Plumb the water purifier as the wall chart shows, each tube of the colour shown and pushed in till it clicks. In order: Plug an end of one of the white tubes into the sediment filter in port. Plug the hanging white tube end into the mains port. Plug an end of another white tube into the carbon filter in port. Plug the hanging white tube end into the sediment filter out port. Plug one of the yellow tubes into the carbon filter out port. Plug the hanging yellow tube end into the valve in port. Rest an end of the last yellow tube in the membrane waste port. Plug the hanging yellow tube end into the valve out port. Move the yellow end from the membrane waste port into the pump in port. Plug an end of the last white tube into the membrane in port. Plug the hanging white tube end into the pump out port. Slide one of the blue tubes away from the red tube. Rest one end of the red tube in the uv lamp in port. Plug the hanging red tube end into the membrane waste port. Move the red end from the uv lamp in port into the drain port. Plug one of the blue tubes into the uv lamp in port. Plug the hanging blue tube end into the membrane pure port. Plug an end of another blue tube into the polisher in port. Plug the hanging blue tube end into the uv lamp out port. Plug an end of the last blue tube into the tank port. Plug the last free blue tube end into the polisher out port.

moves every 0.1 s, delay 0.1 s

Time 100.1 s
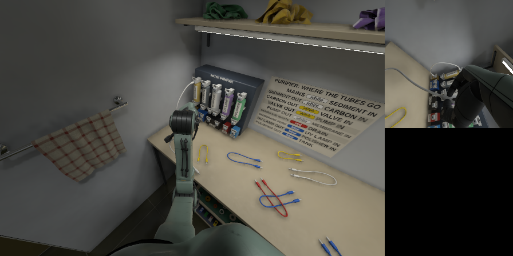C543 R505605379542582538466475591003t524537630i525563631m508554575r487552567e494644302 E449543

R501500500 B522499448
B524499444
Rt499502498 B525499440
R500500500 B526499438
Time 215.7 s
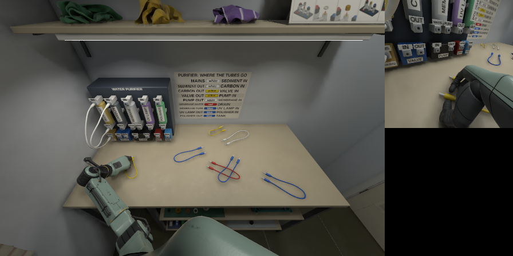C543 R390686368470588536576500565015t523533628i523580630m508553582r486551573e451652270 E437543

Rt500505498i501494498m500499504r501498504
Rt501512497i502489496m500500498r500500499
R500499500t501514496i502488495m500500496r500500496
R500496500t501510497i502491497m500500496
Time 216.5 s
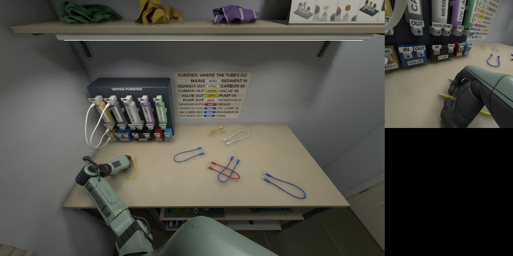C543 R390683368470588536576500565008t523537628i524576630m508552588r487548579e451651270 E437543

R509485489500501500500t500501500i500498500
R509492489i500498499
R507497491500501500500
R504500495500501500500
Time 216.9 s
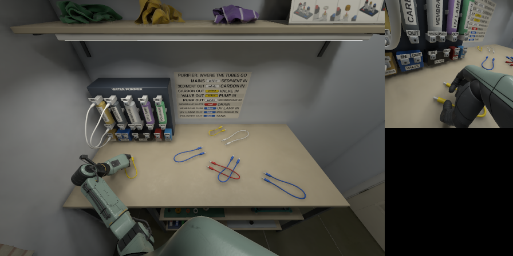C543 R393676364470588536577500564012t522535629i523578631m507552590r486548580e453653268 E437543

R502501498
hold
hold
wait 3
R497504504
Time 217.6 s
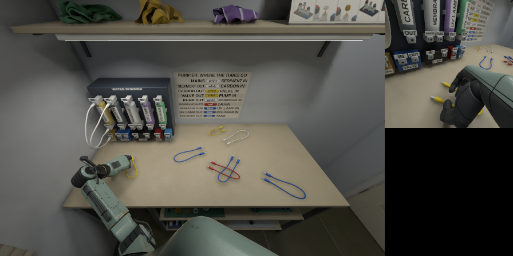C543 R395676363470588536577500563011t522535629i523578630m507552590r486548580e454654267 E437543

R494509508
R492515512
R491518514
R494517510
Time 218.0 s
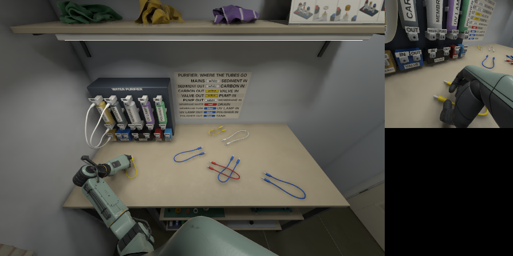C543 R392680366470588536577500563011t522535629i523578630m507552590r486548580e452652269 E437543

R498514505
R500510501
R500506500
hold
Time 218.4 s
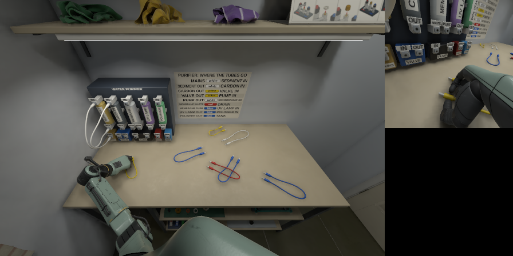C543 R391686369470588536577500563011t522535629i523578630m507552590r486548580e451651270 E437543

hold
hold
hold
Ri500499500
hold
Rt499499500
hold
Rt499499501
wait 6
Rt499498501
hold
hold
hold
hold
hold
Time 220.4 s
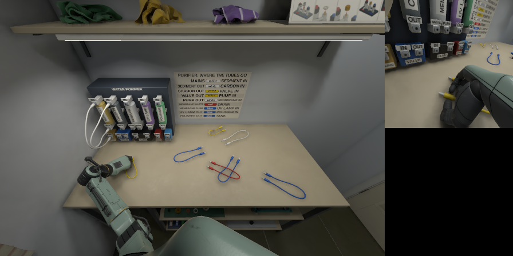C543 R390686369470588537577500563011t522535628i523578630m507552590r486548580e451651270 E437543

hold
hold
hold
hold
hold
hold
hold
hold
Rt498499501
hold
hold
hold
hold
hold
hold
hold
hold
Rt499498501
hold
hold
hold
Rt499499500
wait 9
Rt500500499
hold
hold
Rt500500501i500501501
hold
hold
Rt500500501
hold
hold
Rt500499501
Ri499500500
hold
hold
Rt500498502
hold
hold
hold
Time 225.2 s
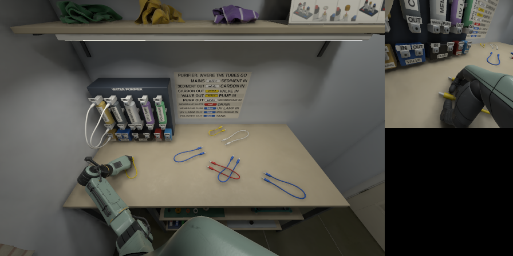C543 R391686369470588537577500563011t523535629i523578631m507552590r486548580e451652270 E437543

hold
R500502500
hold
Rt500497501
hold
hold
Rt499496501i500502500
Rt499496501
Rt499496501i500502500
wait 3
Rt499502500i500496500
Rt499504500i500495500
Rt500504500i501495500
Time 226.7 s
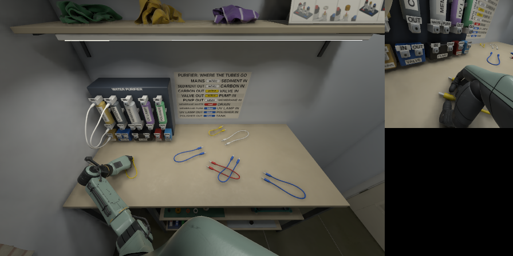C543 R391686369470588536577500563013t523533629i523578631m507552590r486548580e451651270 E437543

Rt500504500i501495500
Ri501495500
R501502500t499502500i500495500
Rt499503500i500495500
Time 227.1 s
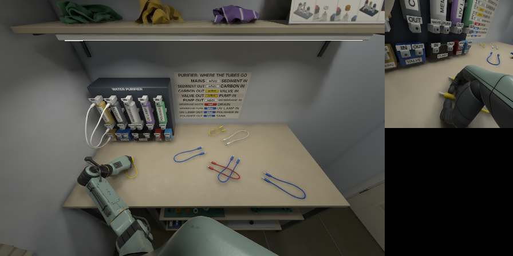C543 R390686369470588536577500563007t523537629i524573631m507552590r486548580e451651270 E437543

Rt499503500i500495500
Rt499503500i500495500
Rt500501500i501498499
Rt500506497i501494496m500500497r500501497
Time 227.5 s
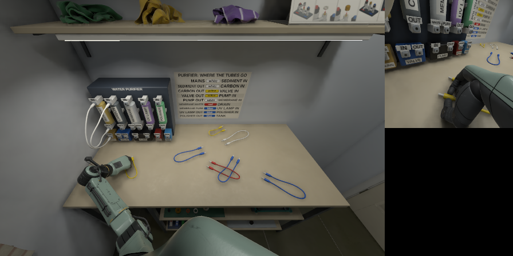C543 R391686369470588537577500563002t523539629i524568631m507552590r486548580e451651270 E437543

Rt501511495i502490493m501500496r500500496
Rt501512494i502489493m501500496
Rt501513495i503488494m500500496r500500497
Ri502488494m500500496r500500497
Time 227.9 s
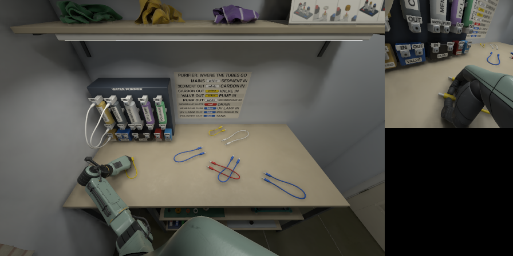C543 R391686369470588537577500563000t523540627i525567630m508552585r487548576e451652270 E437543

Rm500500496r500500497
Rm500500496r500501497
R500502500m500500496r500501497
hold
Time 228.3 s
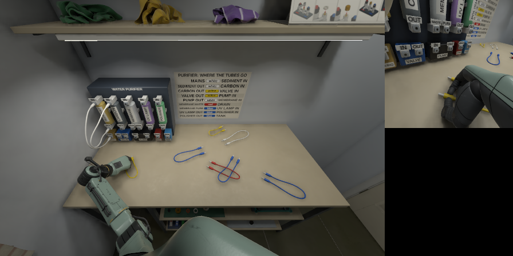C543 R391686369470588537577500563000t523540628i525567630m508552581r486549573e451652270 E437543

Rm500501497r500501497
hold
hold
Rm500501499r500502498
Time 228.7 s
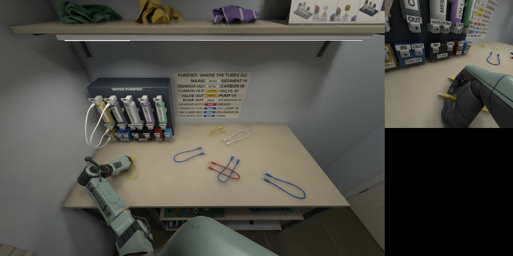C543 R391686369470588537577500563000t523541628i525567630m508553577r486550569e451651270 E437543

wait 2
Rt502515493i503486492
Rt503524487i505478486m500500501r500499501
Rt504527484i506476483
Rt504528484i506475483
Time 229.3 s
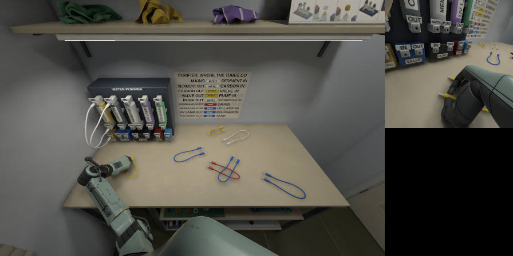C543 R391686369470588537577500563000t523541628i525566630m508554576r486552567e451652270 E437543

Rm500500499
Rt504528483r500501499
R500501500i506475482
R500499500
hold
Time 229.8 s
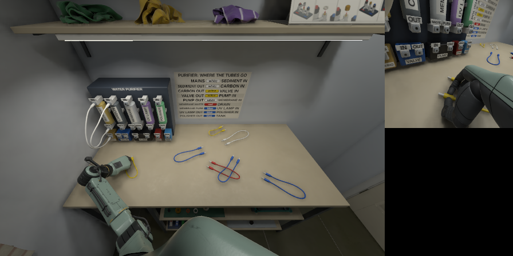C543 R391686369470588536577500563000t523541628i525566630m508554576r486552567e451652270 E437543

Rt504526484i506476483
Rt503523487i505479487m500501498r500500499
Rt503519490i504482490m500501497r500501498
R500499500t502515493i503486493
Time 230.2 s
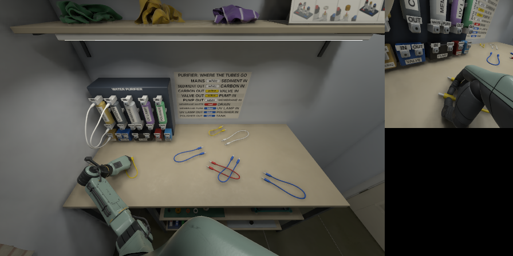C543 R391686369470588536577500563000t523541628i525566630m508555574r486552566e451651270 E437543

R500496500t502513493i503487493m500499500
R500491500m500499502r500500501
R498480502500502503500
R495469505499505507500
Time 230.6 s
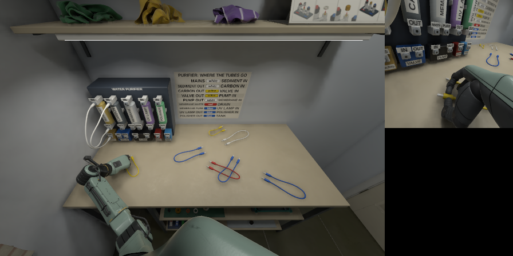C543 R391683369470588537578500563000t522541629i530565631m508554574r486553566e451651270 E437543

R493460509497510513500
R493455513495513518500
R496454518494515521500t504516492i497487492m500500501r500499501
R501456522492516522500t504519490i497484490
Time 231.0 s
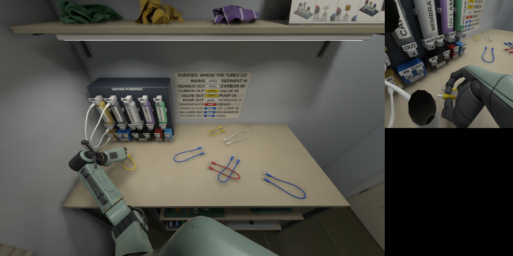C543 R387665374457581538584522549000t522541629i530565631m508554575r486553567e447646277 E437543

R504461526490516521500t505521488i501481488
R505469529489516521500t505524486i505479486
R500481531488516521500t505526484i505477484
R495492532488516519500t505529482i506475482
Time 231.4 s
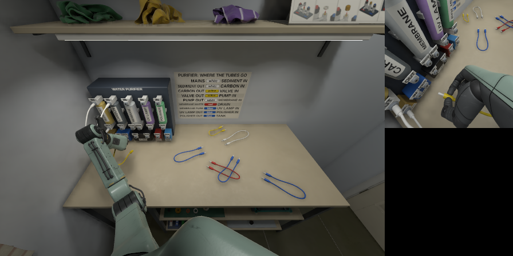C543 R388649386441570540581555522000t523541629i525566631m508554576r486552567e444636291 E437543

R491502529490514515500
R489507525492512512500
R492507518496507507500
R496504511499503503500
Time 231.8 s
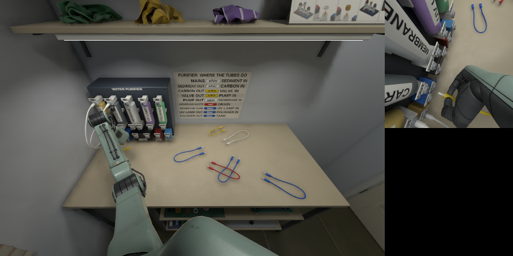C543 R383650399435562544568573496000t523541629i525566631m508554576r486552567e444623304 E437543

R499502504
R499500501500500500500t505527483i506476483
Rt504523486i505479486m500500498r500501499
Rt503519489i504483489m500501497r500501497
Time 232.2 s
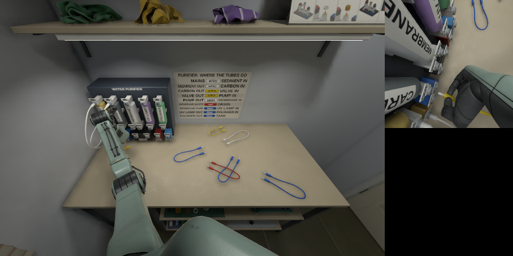C543 R383650400435562544567574495000t523541629i525566631m508554576r486552567e443622305 E437543

Rt503515492i503487493
Rt502514493i502488494m500501500r500500499
Ri502488493m500499501r500500501
hold
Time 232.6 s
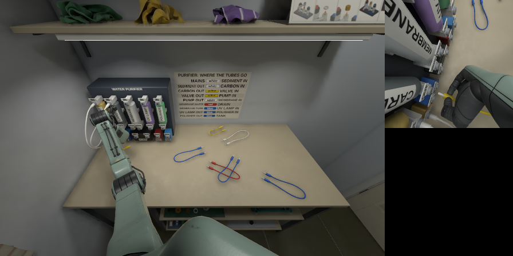C543 R383650400435562544567574495001t523541629i524566632m508555573r486552565e443622305 E437543

hold
hold
Ri503487492m500500501r500499501
hold
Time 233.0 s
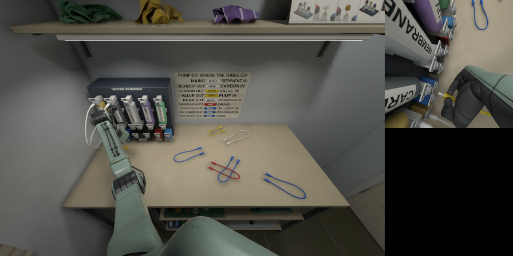C543 R383650400435562544567574495000t523541628i524567632m508554574r486552566e443622305 E437543

hold
hold
hold
hold
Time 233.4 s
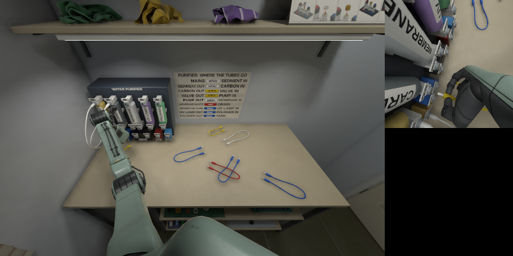C543 R383650400435562544567574495000t523541629i529566632m508554575r486551567e443622305 E437543

hold
hold
Rt503514493i498486492
hold
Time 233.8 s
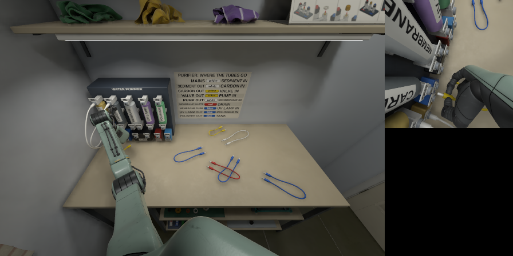C543 R383650400435562544567574495000t523541629i531566631m508554575r486551567e443622305 E437543

Ri497486491
Rt505515492
hold
Ri501488493
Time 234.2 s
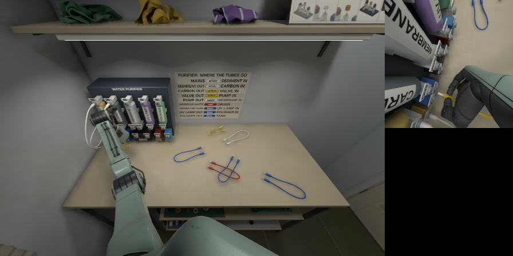C543 R383650400435562544567574495000t525540629i525565631m508554575r486551567e443622305 E437543

hold
hold
hold
hold
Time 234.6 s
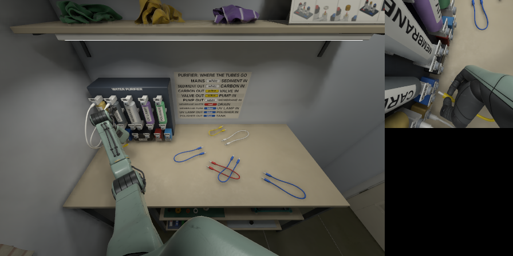C543 R383650400435562544567574495000t525541629i525566631m508554575r486551567e443622305 E437543

hold
hold
hold
hold
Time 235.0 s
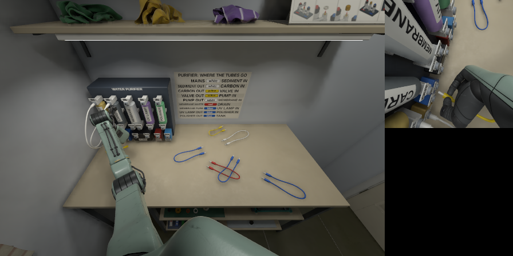C543 R383650400435562544567574495000t525541629i525566631m508554575r486551567e443622305 E437543

hold
hold
Rt501514492i502489493
R500500502500498499500
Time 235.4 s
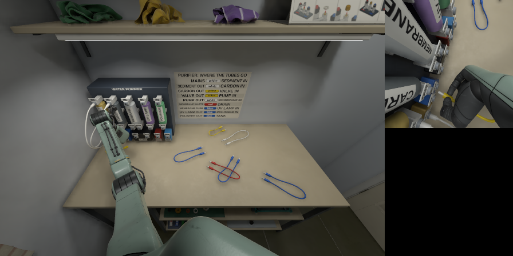C543 R383650400435562544567574495000t525541629i525566631m508554575r486551567e443622305 E437543

R500501505499495498500
R501501508499493497500
R501501510500493497500
R501500509500495498500
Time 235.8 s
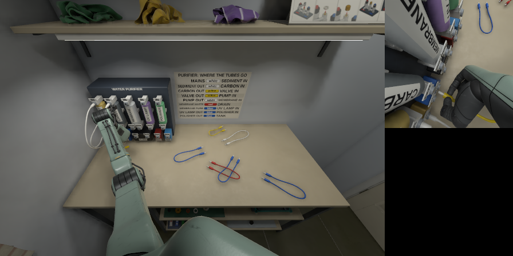C543 R383651402434565538570571500000t525541628i525566631m508554575r486551567e443620307 E437543

R500500507
R500499506
R501498505
R502499504
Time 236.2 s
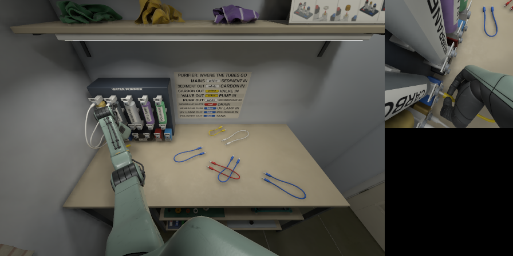C543 R383651406434565536571571502000t525541628i525566631m508554575r486551567e443616310 E437543

R501499503
Rt502517491i503485491
Rt502519490i504482489m500500501
Rt503522488i505480487
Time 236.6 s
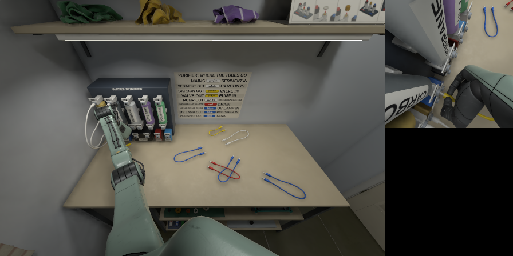C543 R383651406434565536571571502000t524541628i525566631m508554575r486551567e443615311 E437543

Rt503524485i505478484
Rt504527483i506476482
Rt504528482i506475481
hold
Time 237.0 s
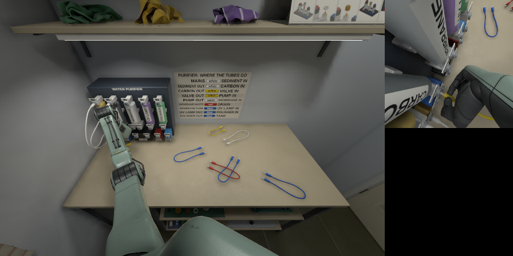C543 R383651406434565536571571502000t524541628i525566631m508554576r486551567e443615311 E437543

hold
hold
R502499501
R504499501
R504499502
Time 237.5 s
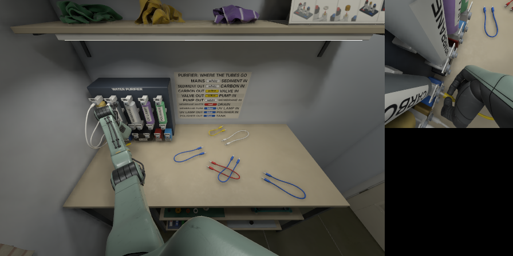C543 R383650406434565536571571503000t524542629i525566631m508554576r486551567e443615311 E437543

R503499503
R502499504
R502500505
R502500505
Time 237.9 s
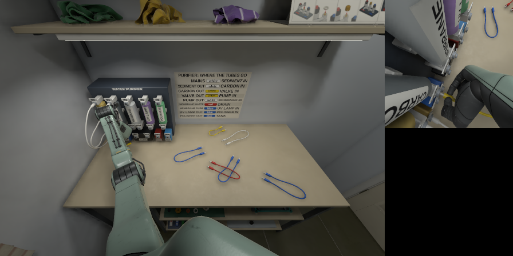C543 R384650407434565536571570503000t524542629i525566631m508554576r486551567e444615311 E437543

R501499505
R501499505
hold
hold
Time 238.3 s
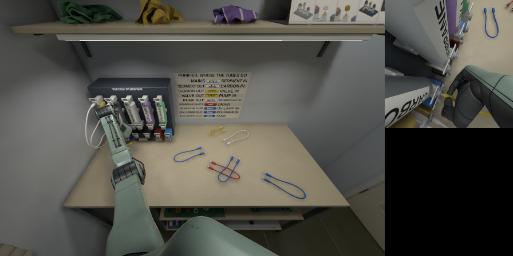C543 R384651408434565536571571503000t523542629i525566631m508554576r486551567e443614312 E437543

hold
hold
hold
hold
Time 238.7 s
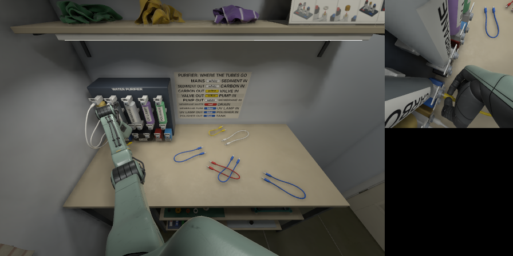C543 R384651408434565536571571503000t523542629i525566631m508554576r486551567e443614312 E437543

hold
hold
R501498502501503501500
R500498502501506502500
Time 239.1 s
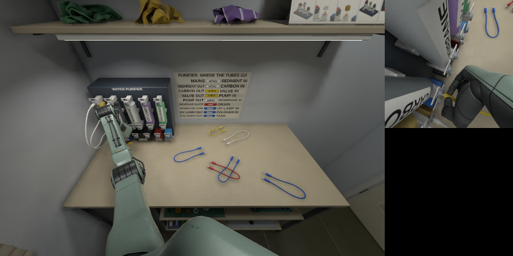C543 R384650408434565537571571502000t523542629i525566631m508554576r486551567e443614312 E437543

R499497502501507503500
R499497503501507503500
R499497507
R500497511501502501500
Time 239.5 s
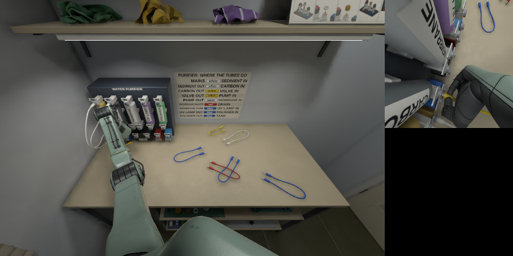C543 R383650408435563543568573496000t523542629i525567631m508554576r486551567e443615311 E437543

R499497516
R498497520t504527483i506473480
R497495519
R494494514
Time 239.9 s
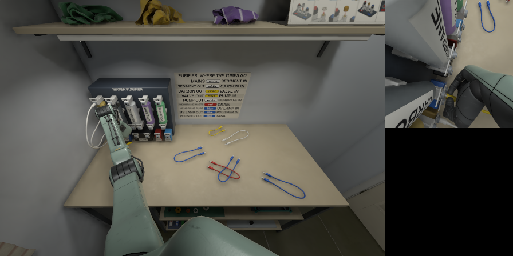C543 R383650412436562544568573496000t519543627i524568631m508554576r486551567e442612314 E437543

R494494510
hold
hold
R497496507
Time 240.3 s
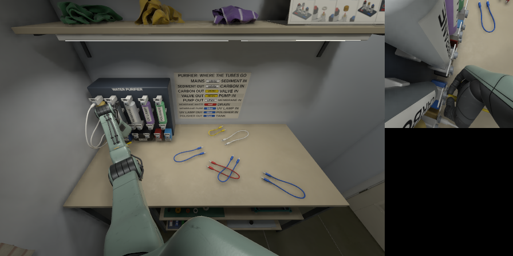C543 R383650412436563544568573495000t518544627i524569632m508554576r486551567e442610314 E437543

R498498505
R500500501
R501502499501499500500
R501502499
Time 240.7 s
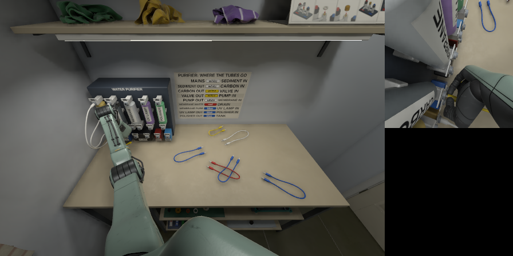C543 R383650411435562544568574496000t519543628i525568632m508554576r486551567e443613312 E437543

hold
hold
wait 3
Rt503514492i503485491
Rt499500500i500499500
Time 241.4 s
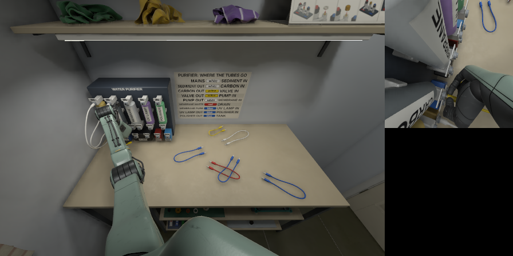C543 R383650411435562544568573497000t520543628i525567632m508554576r486551567e443613312 E437543

Rt500499500i500501500
hold
Rt501500500i501501500
Rt500499500i500501500
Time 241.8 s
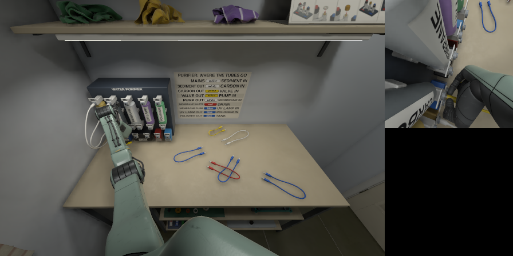C543 R383650411435562544568573497002t519541628i524569632m508554576r486551567e443613312 E437543

Rt501496500i500505500m500500501r500500501
Rt502492501i499510499m500499506r500498506
R499501500t503493501i499507499m500498509r500497508
Rt502497500i499502499m500498509r500497508
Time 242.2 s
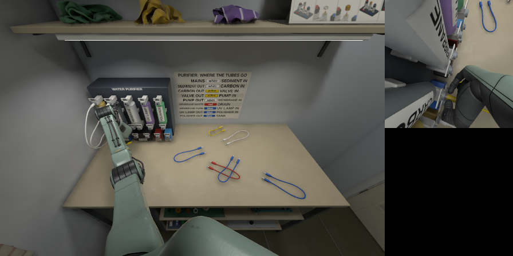C543 R383651410435562544568573497012t521534629i524577631m508553582r487549573e443614311 E437543

Rt501502500m500500507r500499506
Rt500503500r500500504
R500499497t500503500
R500500493m500500501
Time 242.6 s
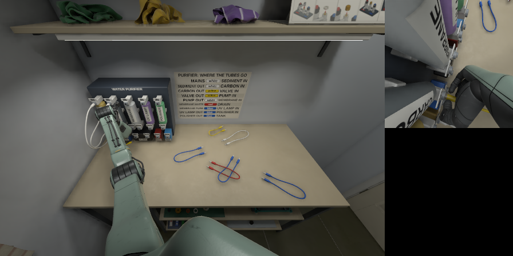C543 R383650410435562544568573497010t522535629i523577631m508553588r487548579e443613312 E437543

R499500489r500500501
R499500488
R500500488
R500500489
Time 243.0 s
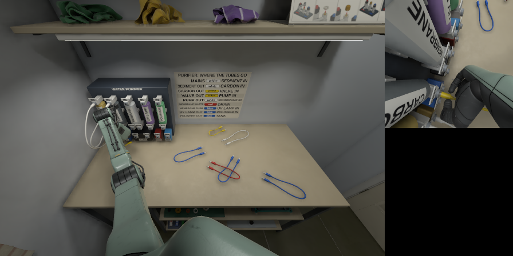C543 R383650406435562544568573497009t522537629i523577631m508552589r487548580e443617309 E437543

R499500492
R499500496
hold
hold
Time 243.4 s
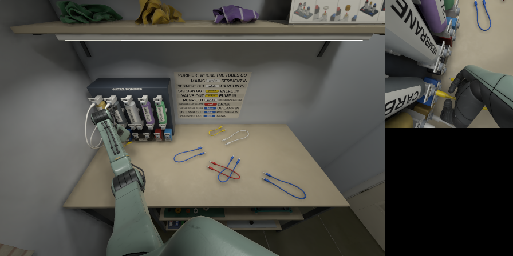C543 R383650403435562544568573497009t522537629i523577631m508552589r487548580e443620307 E437543

hold
Rt500502500i501496500
R500500500t500504500i501495500
Ri501495500
Ri500495500
